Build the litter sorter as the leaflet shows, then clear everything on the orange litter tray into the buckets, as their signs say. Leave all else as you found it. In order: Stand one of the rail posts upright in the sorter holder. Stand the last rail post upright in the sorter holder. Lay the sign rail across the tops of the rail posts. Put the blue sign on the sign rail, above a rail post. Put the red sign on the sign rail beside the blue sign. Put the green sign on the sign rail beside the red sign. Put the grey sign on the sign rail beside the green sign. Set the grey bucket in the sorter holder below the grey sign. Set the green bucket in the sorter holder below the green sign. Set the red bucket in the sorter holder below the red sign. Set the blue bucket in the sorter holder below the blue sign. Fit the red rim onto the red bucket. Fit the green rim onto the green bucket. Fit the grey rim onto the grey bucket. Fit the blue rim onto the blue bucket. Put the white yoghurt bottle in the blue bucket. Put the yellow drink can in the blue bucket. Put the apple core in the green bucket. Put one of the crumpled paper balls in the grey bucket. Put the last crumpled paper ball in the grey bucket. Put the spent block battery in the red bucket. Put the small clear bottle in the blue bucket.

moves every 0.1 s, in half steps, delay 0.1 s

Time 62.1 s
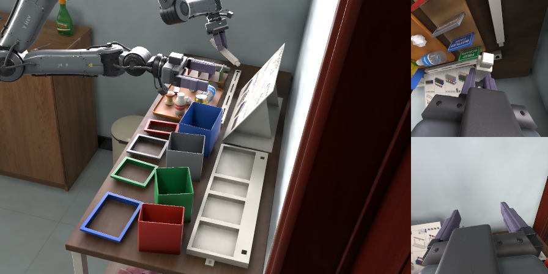C537 R516652524597504477477500403094e373654530 L541721719532588465576499565021e483659664

L550464394519546513500
L543464392520548509500
L535466392522550508500
L529466390524550506500
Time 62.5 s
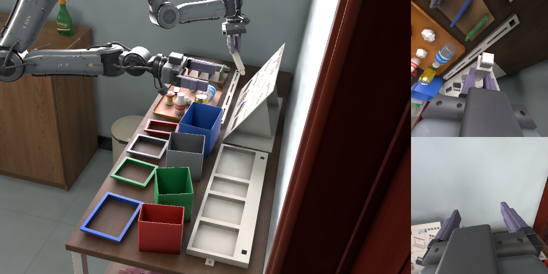C537 R516652524597504477477500403094e373654530 L551714698514594470592499538021e473663662

L523466390525550505500
L516466388525552502500
L510468387524552501500
L503470388526552497500
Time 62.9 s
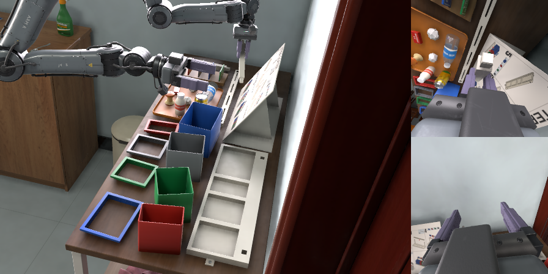C537 R516652524597504477477500403094e373654530 L556706670500599489600499495021e469664668

L499468386526554494500
L493470386525554492500
L492470387522552489500
L491468386523552486500
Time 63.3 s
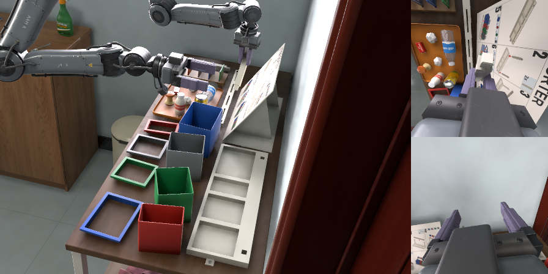C537 R516652524597504477477500403094e373654530 L555700644505599509589500455021e472663674

L492466384521552485500
L498462385519554482500
L502456384517554480500
L509450383516552479500
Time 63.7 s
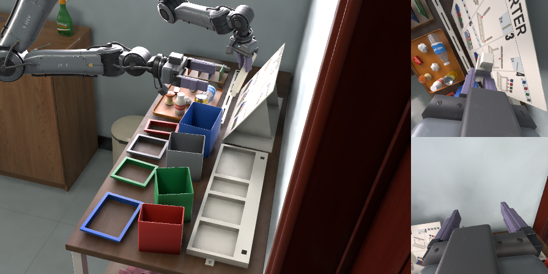C537 R516652524597504477477500403094e373654530 L553692618523595519564500424021e481660674

L515446384514552476500
L522438386511552475500
L527432389508550475500
L537424397504548476500
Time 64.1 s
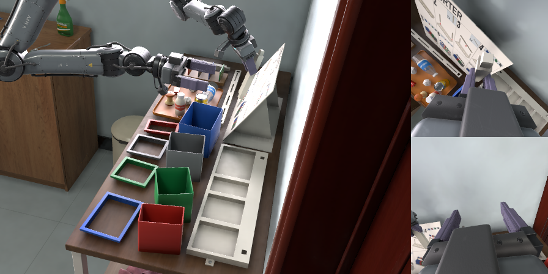C537 R516652524597504477477500403094e373654530 L556680593547587515530501405021e493653666

L543422405502546477500
L545442416502540480500
L541472427500534482500
L535520439497530484500
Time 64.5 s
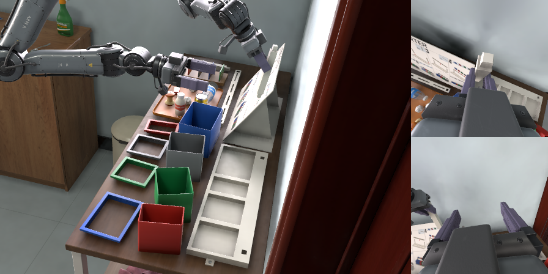C537 R516652523597504477477500403094e373654530 L565666572562578500498501400021e501646656

L532564450497526487500
L522598464498518491500
L516616476498512494500e500500497
L511626485498508494500
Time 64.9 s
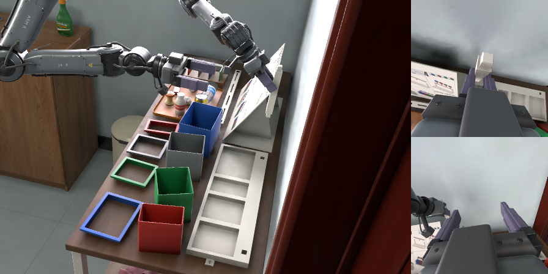C537 R516652524597504477477500403094e373654530 L570682562568573488482501402021e502645654

L509626492497506497500
L505618496
L502604499500502500500
L503578503
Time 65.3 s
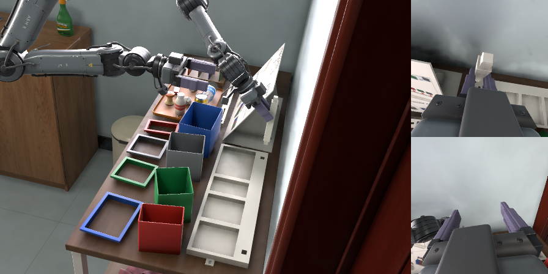C537 R516652524597504477477500403094e373654530 L572708560569571484478500403021e499646649

L501552504
L501532504
L500520503
L500510500
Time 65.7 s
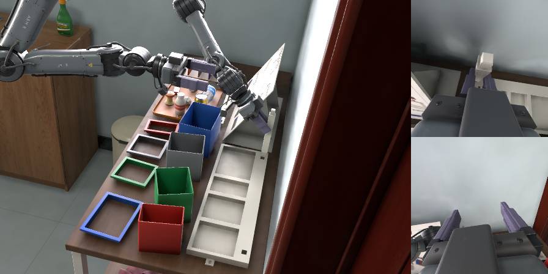C537 R516652524597504477477500403094e373654530 L572718560569571484477501403021e496646644

L500504500
hold
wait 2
L500504503
L500506503
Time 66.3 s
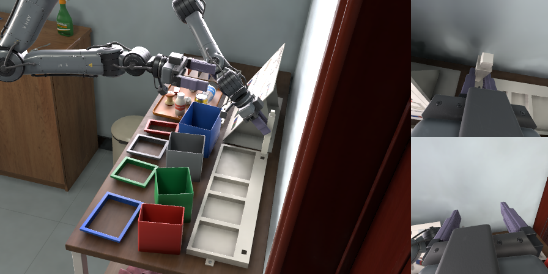C537 R516652524597504477477500403094e373654530 L572719560569571484477500403021e496646643

L498506501
L499506498
L500510500
L500514500
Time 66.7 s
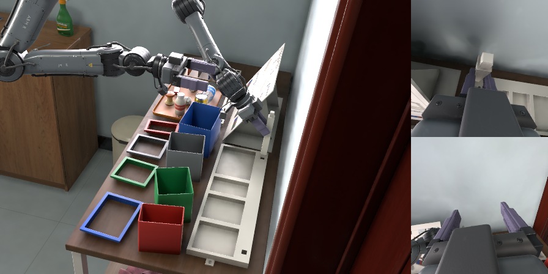C537 R516652524597504477477500403094e373654530 L572721560569571485477501403021e496647643

L500516500
L498518501
L497520503498502501500
hold
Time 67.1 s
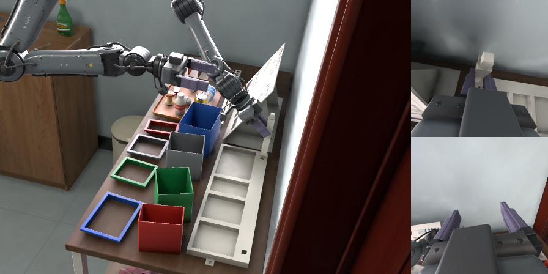C537 R516652523597504477477500403094e373654530 L572722560569570485478501403021e495646641

hold
L497508505
L497498505
L497490503
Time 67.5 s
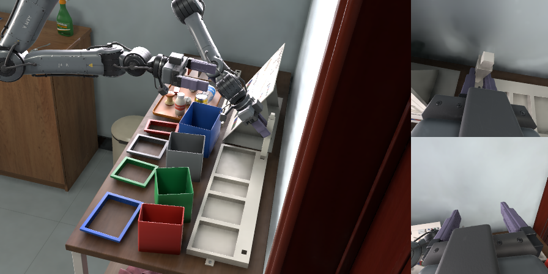C537 R516652523597504477477500403094e373654530 L572722560570570484477500403021e495647642

L500484500
L502488499e509494505
L500494500
hold
